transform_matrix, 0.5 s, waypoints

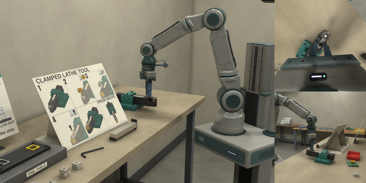R 314 -317 943, 0 0 -100, 34 94 0, 21. Base. Camera 1290 1109 1388, -52 -82 -25, -84 54 0
matrix: -0.941 0.337 -0.004 0.314 0.337 0.941 -0.001 -0.317 0.003 -0.002 -1.000 0.943; gripper: 0.021
base: 0.000 0.000 0.000

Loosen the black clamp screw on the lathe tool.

matrix: -0.941 0.337 -0.004 0.314 0.337 0.941 0.000 -0.317 0.004 -0.002 -1.000 0.942; gripper: 0.000
